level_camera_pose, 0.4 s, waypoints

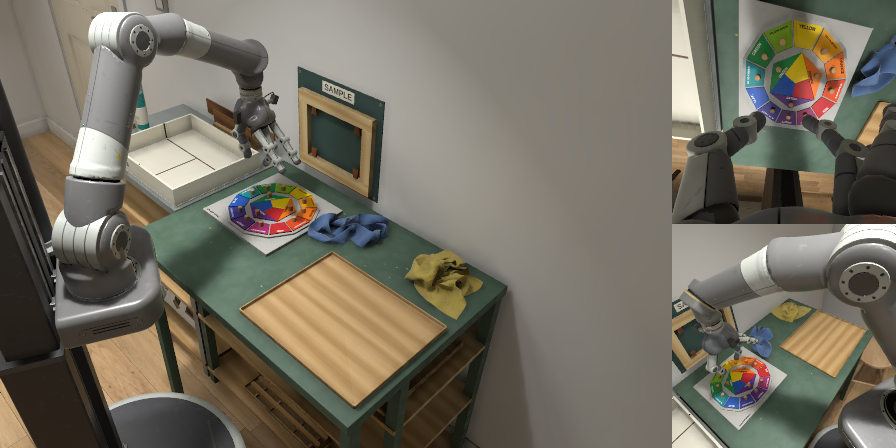R -211 813 1414, 2 100 -1, 79 -2 -61, 49, tips 0 -37 176, 30 124 157, 0 35 178, -30 124 157. Camera 1009, 1 60 80, 100 -2 0
R447703603502600499579498439049t500500500i500500500m500500500r500500500

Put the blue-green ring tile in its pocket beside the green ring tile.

done
